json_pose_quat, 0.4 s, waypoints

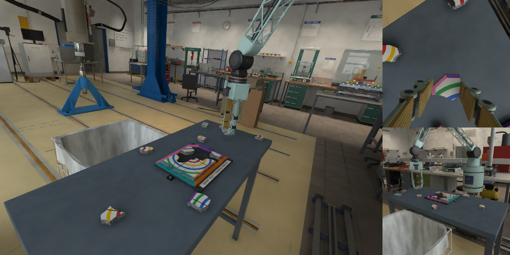R 780 -269 925, 0 0 -100, -79 62 0, 58. Camera 423 563 1258, 54 -75 -37, -78 -62 9
{"arm": {"position": [0.780, -0.269, 0.925], "rotation": [0.000, 0.436, -0.900, 0.001], "gripper": 0.058}}

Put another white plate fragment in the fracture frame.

{"arm": {"position": [0.808, -0.117, 0.925], "rotation": [0.000, 0.602, -0.799, 0.000], "gripper": 0.049}}
